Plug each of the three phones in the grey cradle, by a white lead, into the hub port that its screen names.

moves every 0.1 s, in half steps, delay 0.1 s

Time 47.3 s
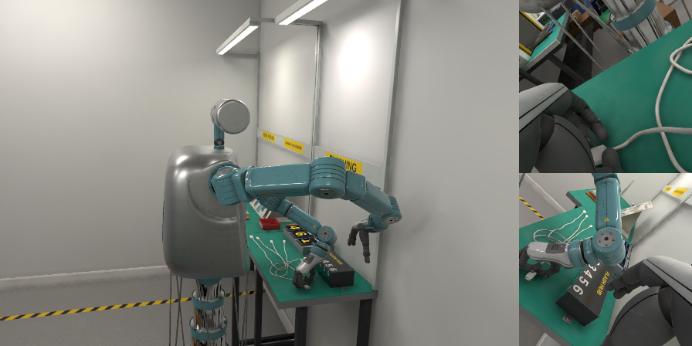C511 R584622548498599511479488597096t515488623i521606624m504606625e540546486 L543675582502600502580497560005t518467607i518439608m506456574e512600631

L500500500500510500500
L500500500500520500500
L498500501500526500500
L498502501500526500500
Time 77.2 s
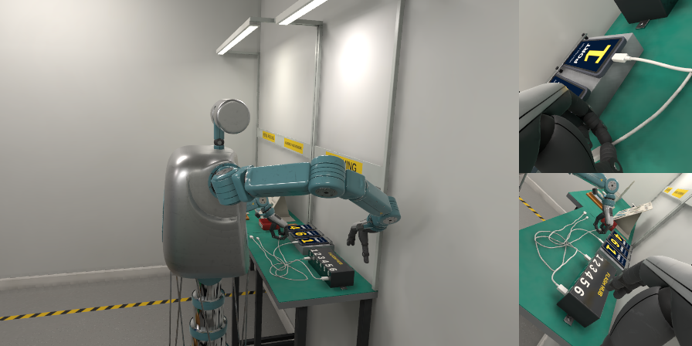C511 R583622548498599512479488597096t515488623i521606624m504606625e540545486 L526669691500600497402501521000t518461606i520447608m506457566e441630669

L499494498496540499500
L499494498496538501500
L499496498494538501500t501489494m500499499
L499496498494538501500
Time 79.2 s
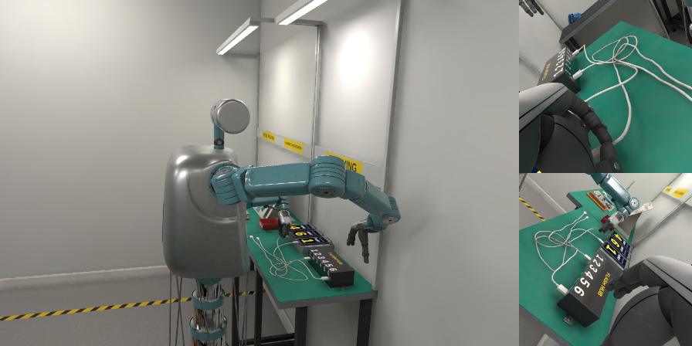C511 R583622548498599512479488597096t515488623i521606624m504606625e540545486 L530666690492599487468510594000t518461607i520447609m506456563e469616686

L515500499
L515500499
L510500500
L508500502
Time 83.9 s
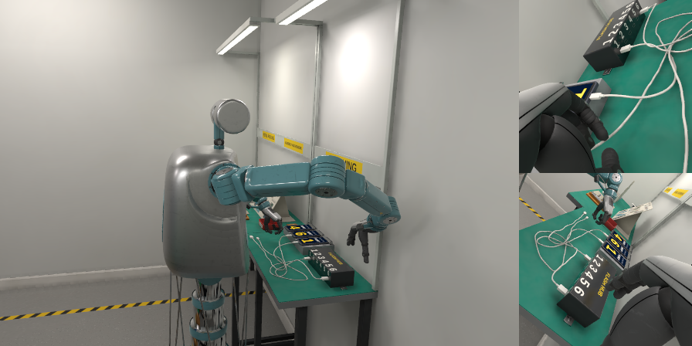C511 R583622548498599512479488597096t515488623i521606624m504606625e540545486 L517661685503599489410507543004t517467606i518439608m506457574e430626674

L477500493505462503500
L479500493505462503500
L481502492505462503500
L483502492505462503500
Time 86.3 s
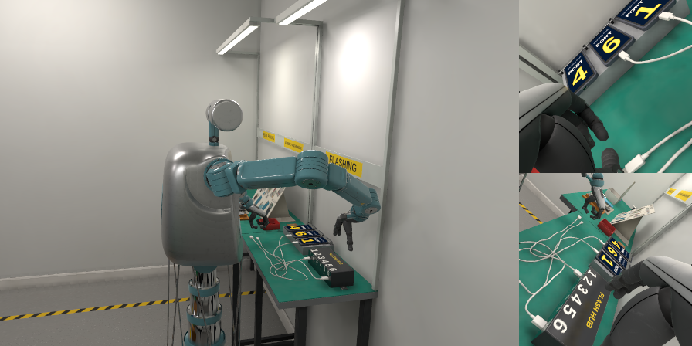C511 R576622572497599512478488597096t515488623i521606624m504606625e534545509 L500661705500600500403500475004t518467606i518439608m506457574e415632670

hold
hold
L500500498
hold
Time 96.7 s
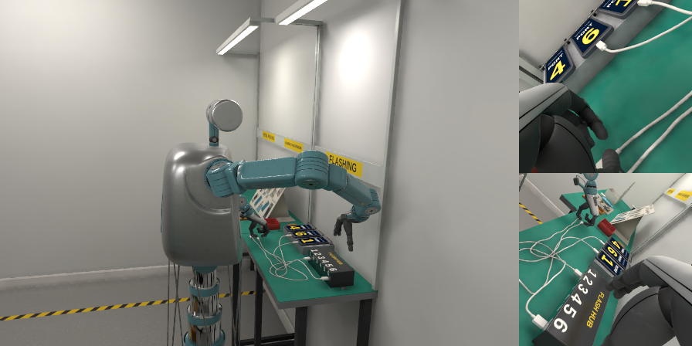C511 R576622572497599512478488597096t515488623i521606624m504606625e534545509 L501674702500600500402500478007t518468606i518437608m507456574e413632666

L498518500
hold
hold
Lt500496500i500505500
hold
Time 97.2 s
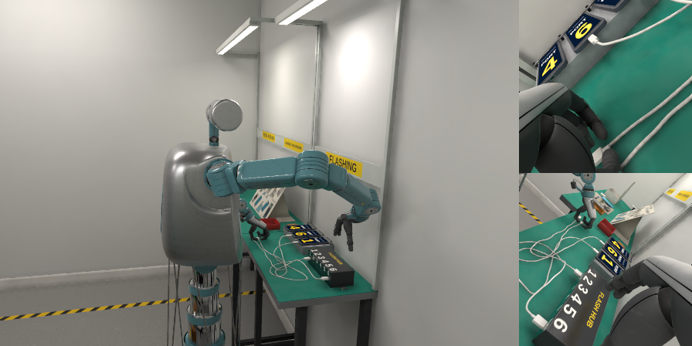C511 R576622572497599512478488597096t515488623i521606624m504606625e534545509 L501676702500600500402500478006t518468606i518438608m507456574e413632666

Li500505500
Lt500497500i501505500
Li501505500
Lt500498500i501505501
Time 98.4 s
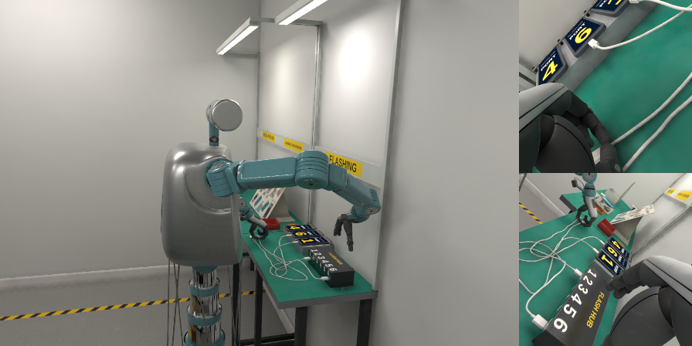C511 R576622572497599512478488597096t515488623i521606624m504606625e534545509 L501673702500600500401500484000t518462606i519448608m507456571e413631670

L515486508496538501500t501493497i502507496m500500497
L517492508496538501500t500495498i501506497m500500497
L516494510496538501500t500496498i500505497m500500497
L518494512498538501500m500500497
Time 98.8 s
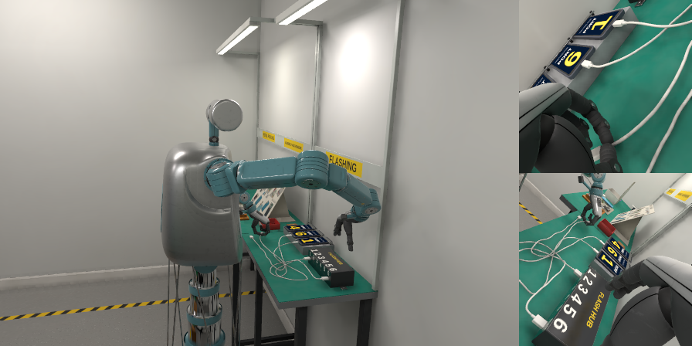C511 R576622572497599512478488597096t515488623i521606624m504606625e534545509 L504669704499600498401499515000t517462606i520448608m507456567e416628687

L520494511498538501500t501495498m500500497
L520496511496538501500m500499498
L520496511496538501500
L520496511496538501500
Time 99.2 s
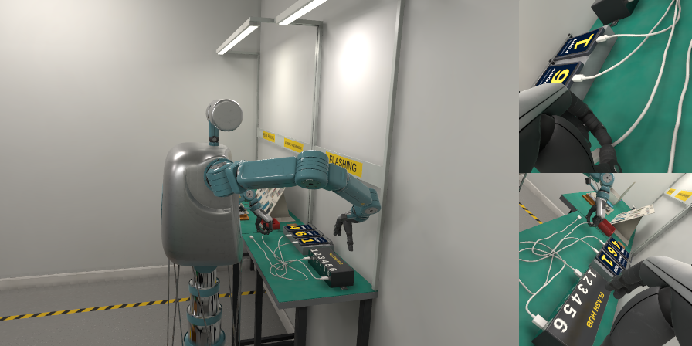C511 R576622572497599512478488597096t515488623i521606624m504606625e534545509 L508668706497600496409499542000t517463606i519448608m507455564e424625698

L520494511498538501500
L520494513498538501500
L520496511496540501500
L520496511496540501500
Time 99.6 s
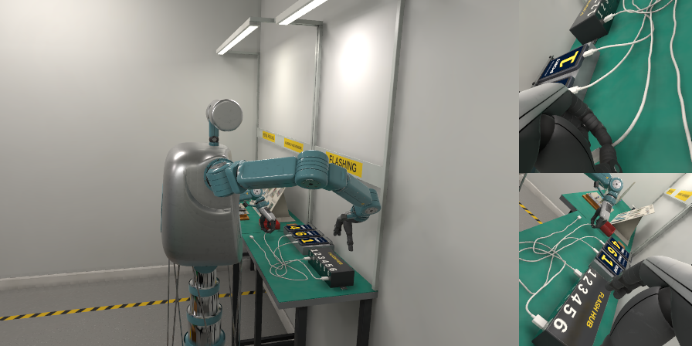C511 R576622572497599512478488597096t515488623i521606624m504606625e534545509 L512667709495600495425499566000t517462606i519448608m507455563e434622706

L518496510498538501500
L517496508498538501500m500500499
L517496508498538501500
L517498508496538501500
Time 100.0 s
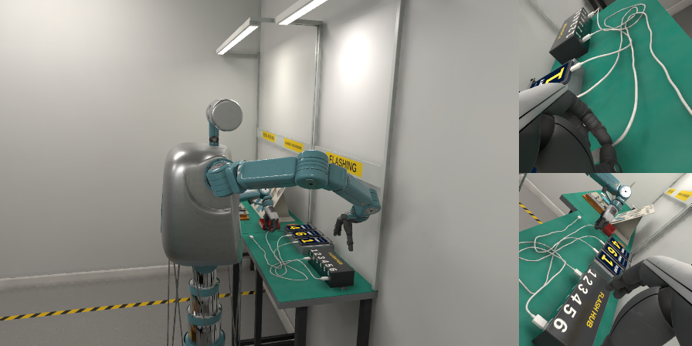C511 R576622572497599512478488597096t515488623i521606624m504606625e534545509 L516666711493600495447501585000t517462606i519448608m507455563e446618711

L519498509498534501500
L525498508498526501500
L529500509500516502500
L529502509
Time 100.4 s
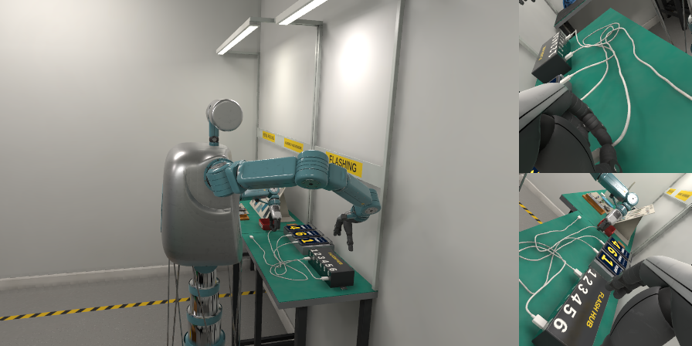C511 R576622572497599512478488597096t515488623i521606624m504606625e534545509 L521666712490599494467502594000t517462606i519448608m507455562e458614712

L521504505
L512502501
hold
hold
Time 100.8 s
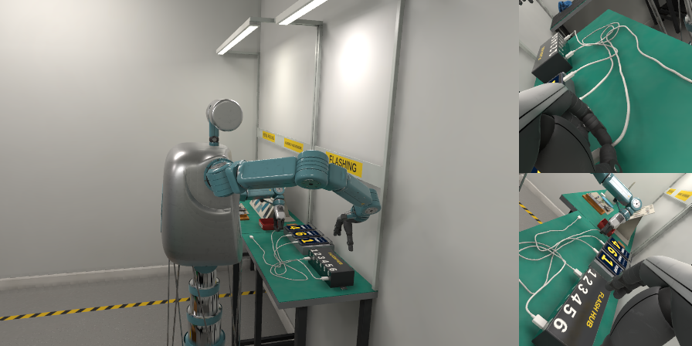C511 R576622572497599512478488597096t515488623i521606624m504606625e534545509 L524666713490599495468502595000t517462606i519448608m507455562e461613712

hold
hold
L504500499
L509500496
L509500496
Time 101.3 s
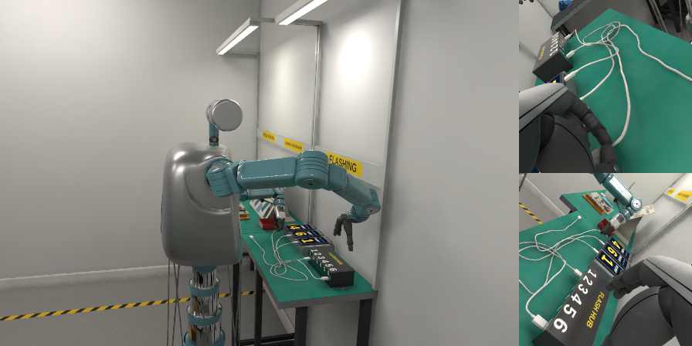C511 R576622572497599512478488597096t515488623i521606624m504606625e534545509 L525666713490599495468502595000t517462606i519448608m507455562e462613712

L508500500
L508500502
L508500502
L508498500
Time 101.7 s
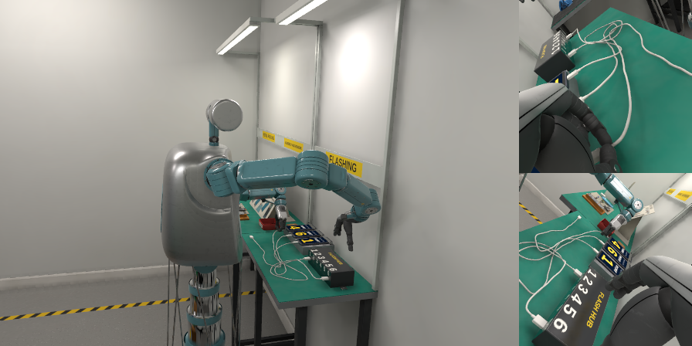C511 R576622572497599512478488597096t515488623i521606624m504606625e534545509 L527666713490599495468502595000t517462606i519448608m507455562e464613711

L508496502498500500500
L509494504493502496500
L513494505487502495500t501493497i502507496
L515496506485502494500t500492496
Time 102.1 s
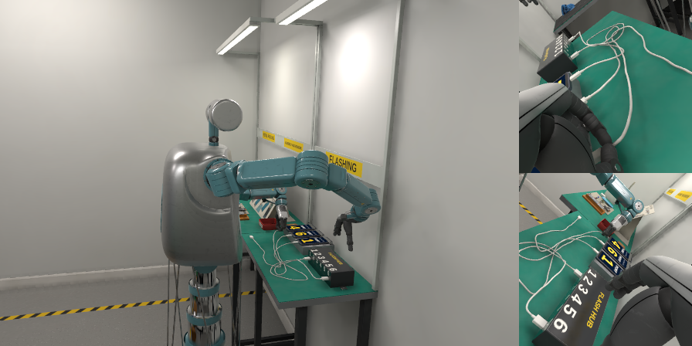C511 R576622572498599512478488597096t515488623i521606624m504606625e534545509 L528666713491599490469507595000t519462606i520448609m507455562e467611711

L515496508485502494500t499491495i501509494
L515496508487500495500t499490494i499510493
L517496506489500493500t499489494
L521496505491500494500
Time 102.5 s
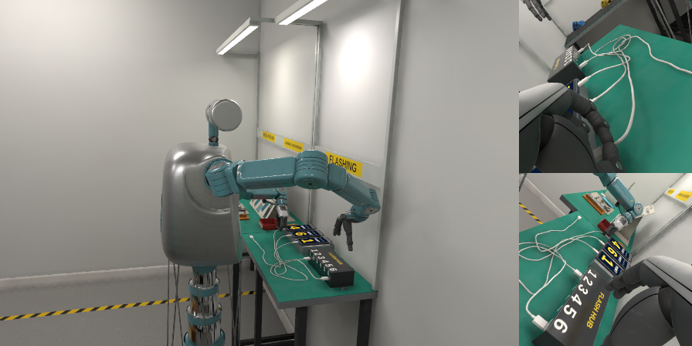C511 R576622572498599512478488597096t515488623i521606624m504606625e534545509 L529666714494598480470517594000t520462607i520448609m507455562e471609711

L521496507493500496500i501511493
L517498506495500497500
L516498504495500497500
L512498503499500498500
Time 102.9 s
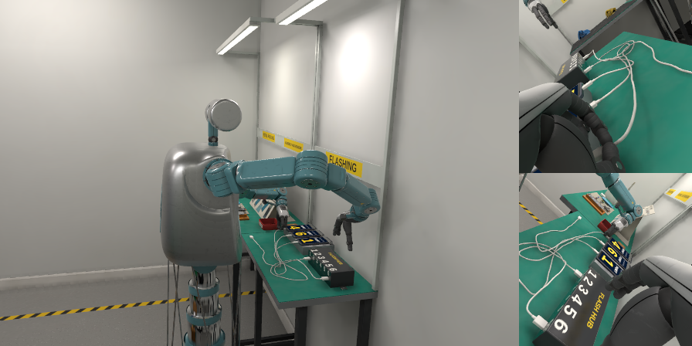C511 R575622572498599512478488597096t515488623i521606624m504606625e534545509 L529666714495597475471522593000t520462607i520448609m507455562e475606711

L504498501502498499500
L498498500506498499500
L492498498506498501500
L492498498
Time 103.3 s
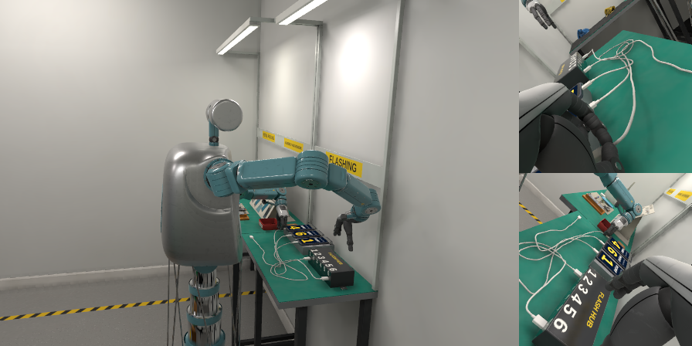C511 R576622572497599512478488597096t515488623i521606624m504606625e534545509 L529665714496598479471519594000t519462607i519448609m507455562e470609711

Lt500491495i502510493
Lt501490494i502511492
hold
L500500500
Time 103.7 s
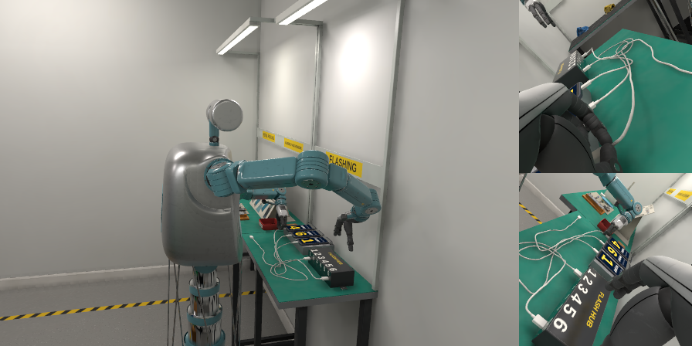C511 R576622572497599512478488597096t515488623i521606624m504606625e534545509 L529665714495598479470519594000t518462607i519448609m507455562e470609712

hold
hold
hold
L500500500
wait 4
Lt501491495i501509493m500500501
Lt500498497i500501496m500501505
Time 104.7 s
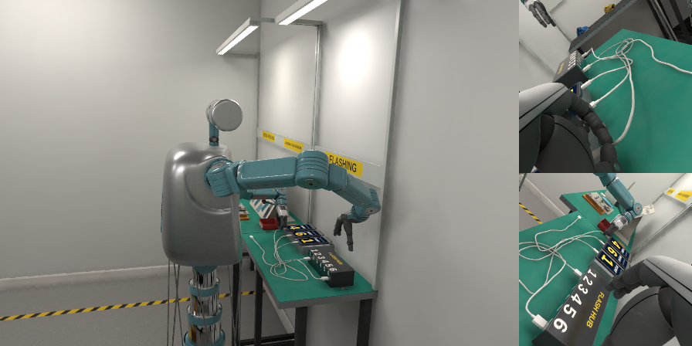C511 R576622572497599512478488597096t515488623i521606624m504606625e534545509 L529665714495598479470519594000t518462607i520448609m507455562e470609711

Lt500505500i499493499m499499508
Lt500507501i498490499m499501509
Lt500508502i498490500m500501507
Lt500504500i499495500m500501504
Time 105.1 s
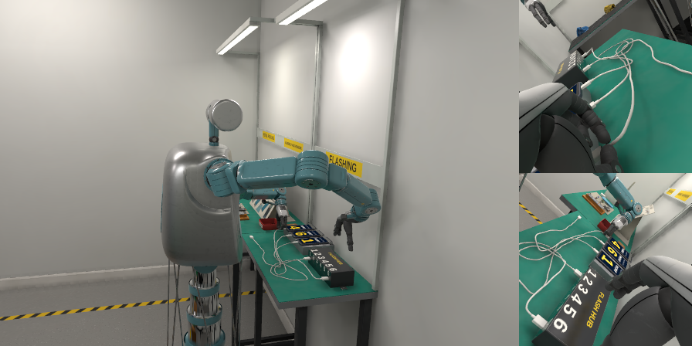C511 R576622572497599512478488597096t515488623i521606624m504606625e534545509 L529665714495598479470519594004t518467607i519440607m506456572e470609711

hold
Lt500499500
L492490498500492500500
L480472497500482500500
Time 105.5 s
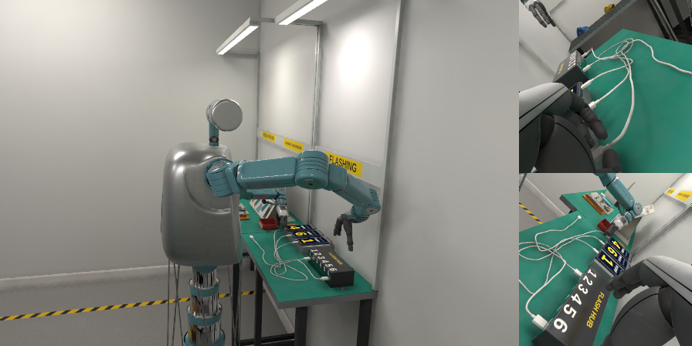C511 R576622572497599512478488597096t515488623i521606624m504606625e534545509 L529664714496598478469519593007t518469607i518437607m506457574e468610712

L470470497502472500500
L468480494501466502500
L468492494503462503500
L466498496503462503500
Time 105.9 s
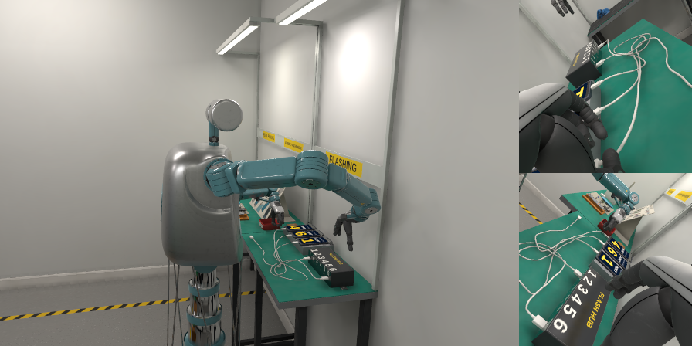C511 R576622572497599512478488597096t515488623i521606624m504606625e534545509 L522660713499598480447516583006t518468607i518437607m506457574e451615713

L464500497503462503500e423520488
L464502497503462505500e426518482
L464502496505462505500e427514478
L462502495505464503500
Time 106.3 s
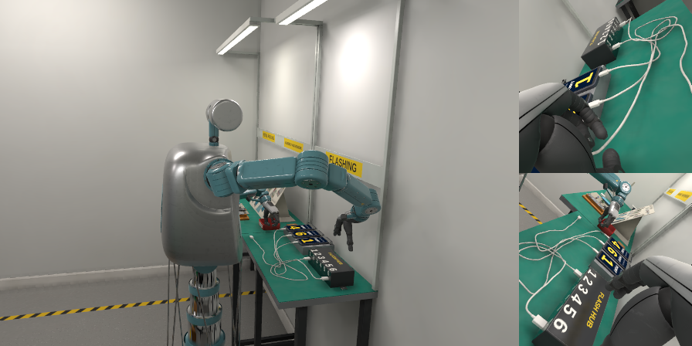C511 R576622572497599512478488597096t515488623i521606624m504606625e534545509 L515660712501599484426512566006t518468607i518437607m506457574e434619710

L462502495505464503500
L462502495503462503500
L464502496503462503500
L464502496505464503500
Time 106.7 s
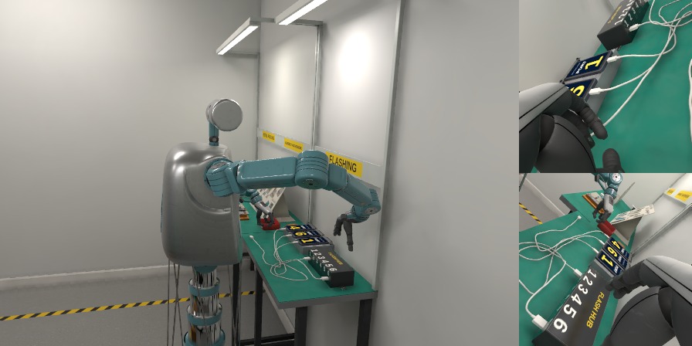C511 R576622572497599512478488597096t515488623i521606624m504606625e534545509 L507660711503599487410508543006t518468607i518437607m506457574e420621703

L464502496505464503500
L464500496505462503500
L466500496505462505500
L470502497503462505500
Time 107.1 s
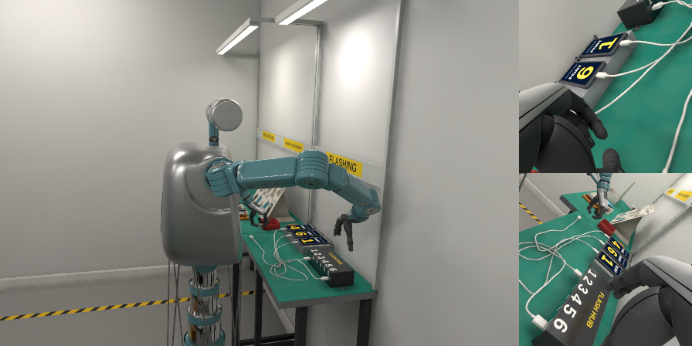C511 R576622572497599512478488597096t515488623i521606624m504606625e534545509 L499660711503600492402504517006t518468607i518437607m506457574e409622694

L474502496503462503500
L476500496505464503500e486520437
L480500497505464503500e505532419
L484502498505462503500e519534412
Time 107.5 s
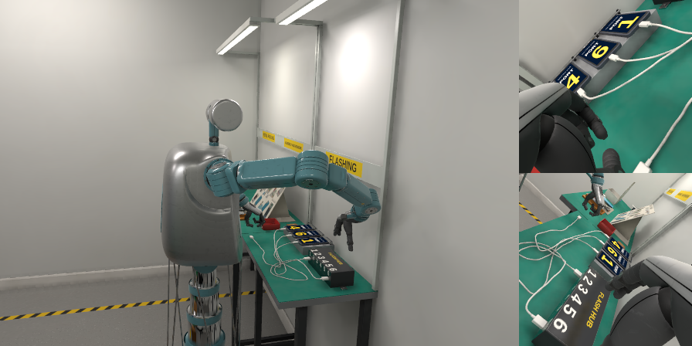C511 R576622572497599512478488597096t515488623i521606624m504606625e534545509 L494661710503600496400502493006t518468607i518437607m506457574e406624685

L486502497505462505500e521526421
L488500497505462505500e524522427
L492500498503472503500e521514447
hold
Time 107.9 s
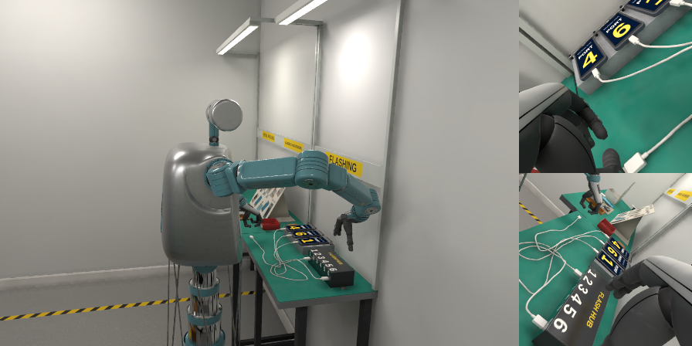C511 R576622572497599512478488597096t515488623i521606624m504606625e534545509 L491661710501600499406500466006t518468607i518437607m506457574e410630668

hold
L500504498
L502520490
L504540484
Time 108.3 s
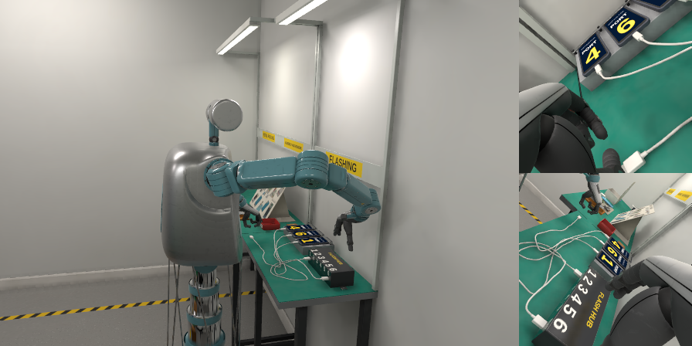C511 R576622572497599512478488597096t515488623i521606624m504606625e534545509 L491661710500600500407500464006t518468607i518437607m506457574e411631664

L502554484
L502558484500502500500
L502550490e496498489
L501534496
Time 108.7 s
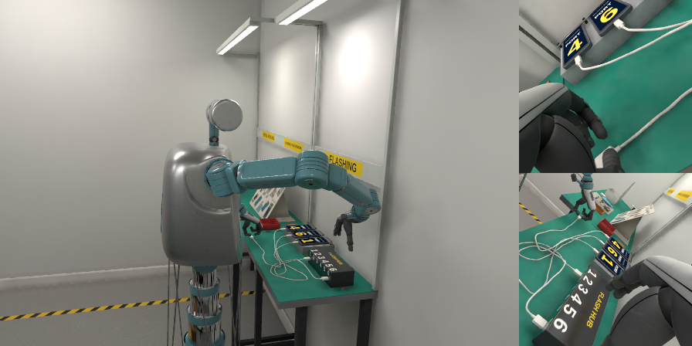C511 R576622572497599512478488597096t515488623i521606624m504606625e534545509 L492674706500600500406500465006t518468607i518437607m506457574e411631659

L500516500
hold
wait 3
L500500502t499501499
hold
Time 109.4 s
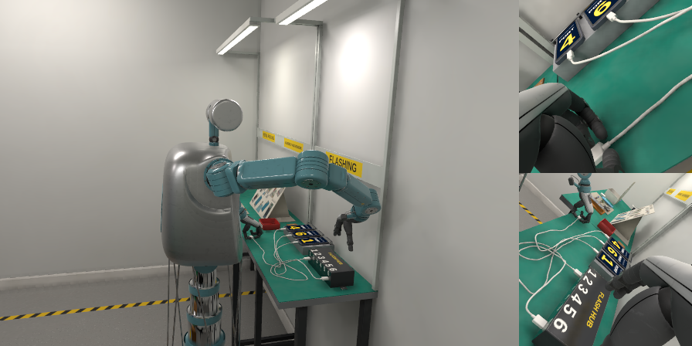C511 R576622572497599512478488597096t515488623i521606624m504606625e534545509 L492676706500600500406500465006t518468607i518437607m506457574e410631659

L500500502
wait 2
L500502500t501499501
hold
L500502500
Lt500498499i500502500
Lt501495497i501505498m500500497
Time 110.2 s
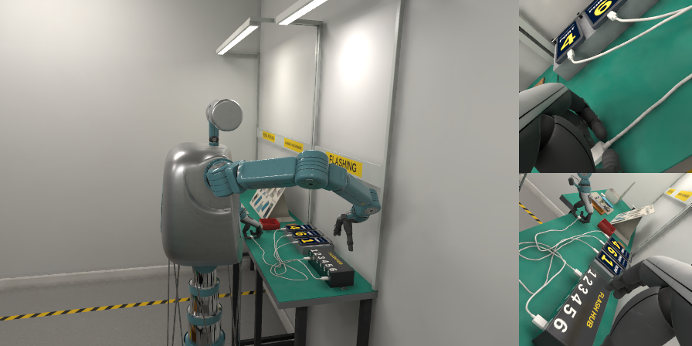C511 R576622572497599512478488597096t515488623i521606624m504606625e534545509 L492676707500600500406500465007t518468606i518437607m506457574e410631659

Lt501492497i501507497
Lt500502501i499499501m500500501
hold
Li499496502
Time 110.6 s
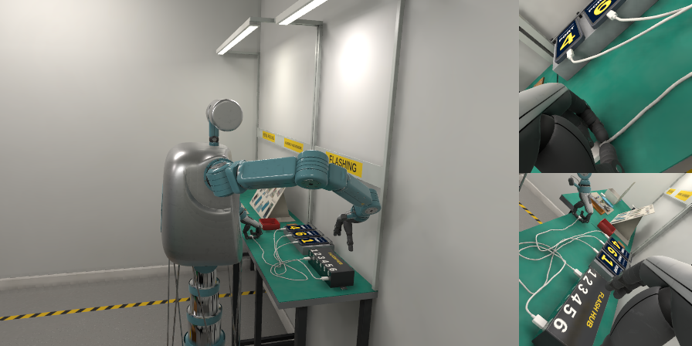C511 R576622572497599512478488597096t515488623i521606624m504606625e534545509 L492676707500600500406500465001t518465605i518441606m506457573e410631659

Lt500500501i500501502
Lt500496500i500504501
hold
Lt500496500i501505500
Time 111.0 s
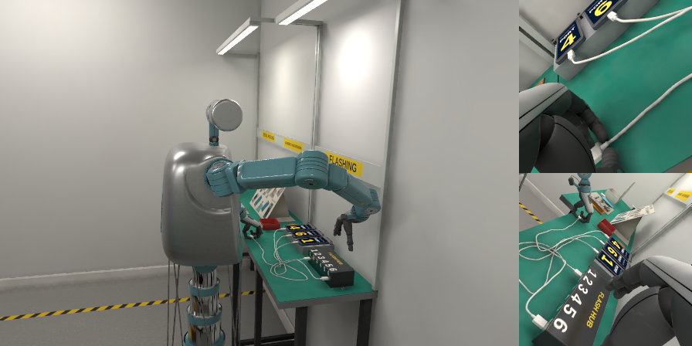C511 R576622572497599512478488597096t515488623i521606624m504606625e534545509 L492676707501600500406500465003t518466606i518440608m506457574e410631659

Li501505500
Li501505500
Lt499498500i500505500
Lt500501499i500501499
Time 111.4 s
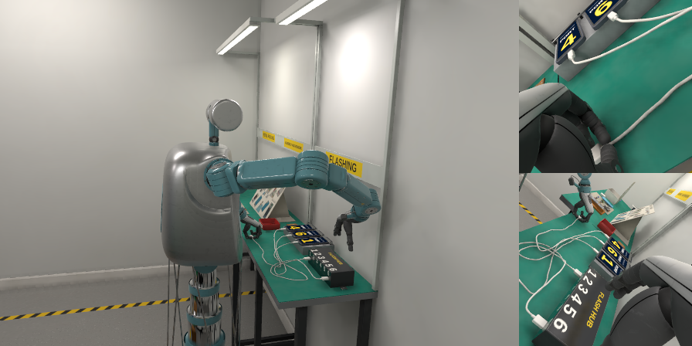C511 R576622572497599512478488597096t515488623i521606624m504606625e534545509 L492676707501600500406500465000t518463607i519446608m506457574e411631659

Lt501496497i501505497m500500498
Lt501491495i502509495m500500497
L498500500t501490495i502510495m500500497
L501484496500512500500t500493497i500506497m500500497
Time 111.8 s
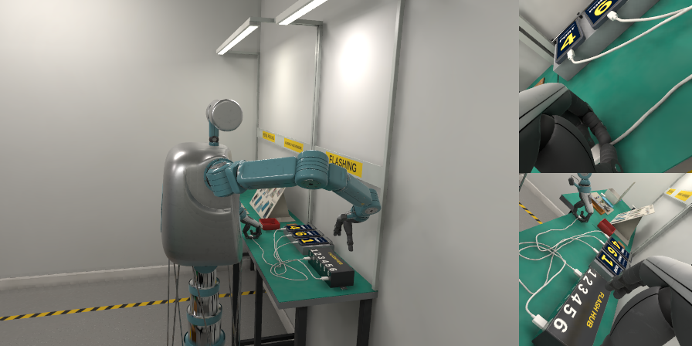C511 R576622572497599512478488597096t515488623i521606624m504606625e534545509 L492676707500600500406500465000t518462606i520448607m506457572e411631659

L504464491500524500500t500496498i500504498m500500497
L519460465500534500500t500497499i500503499m500500497
L534466434500538500500e502500525
L544472412500540500500e512504517
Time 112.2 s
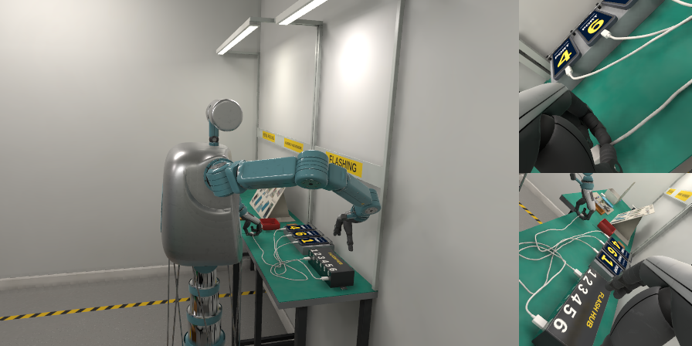C511 R576622572497599512478488597096t515488623i521606624m504606625e534545509 L493670703500600500402500479000t518462606i519448608m506456569e409630664

L548476404498540500500i501504498m500499499e522508511
L550480403498538500500t501496498e531512507
L550482403498538500500e539516507
L548482401499540498500e545516509
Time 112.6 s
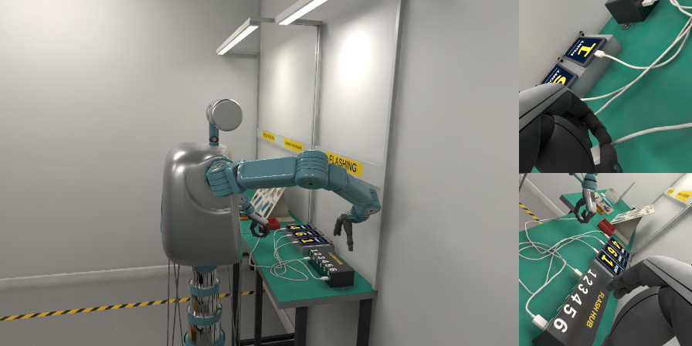C511 R576622572497599512478488597096t515488623i521606624m504606625e534545509 L503665684500600500400500508000t517463606i519448608m506456567e413632666

L550482401499540498500e548512530
L550486401498540500500e556510532
L548490402498538500500e567510528
L548494401498538500500m500501501e574508526
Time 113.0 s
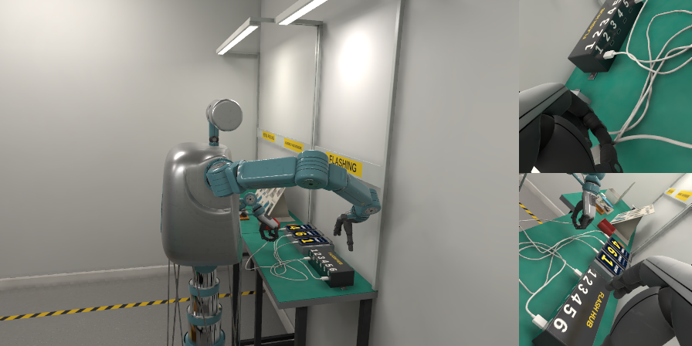C511 R576622572497599512478488597096t515488623i521606624m504606625e534545509 L515661660500600499408501540000t518463606i519448608m506456567e428635672

L551496399498540500500e581504523
L550500401496540499500e586500519
L550504401496540499500m500500501e588498503
L550508401496538499500e593492500
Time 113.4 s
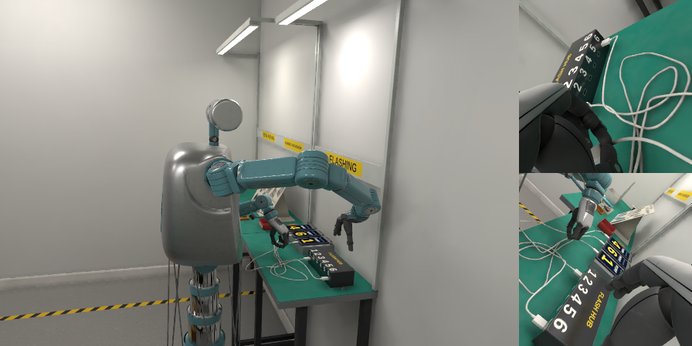C511 R576622572498599512478488597096t515488623i521606624m504606625e534545509 L524661641500600499421501562000t518463606i519448608m506456568e441636675

L551508399498538500500e593488491
L548512401498538500500e597480490
L550512401496540499500e595474480
L549512405496540499500e596466476
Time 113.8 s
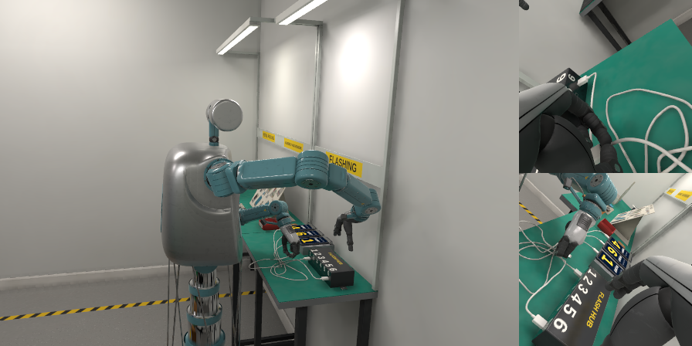C511 R576622572498599512478488597096t515488623i521606624m504606625e534545509 L536663618500600498445501583000t518463606i519448608m506456569e467631672

L548512411499538498500e591462464
L546516437499528498500e570466463
L543518465496516499500
L535518490496508499500
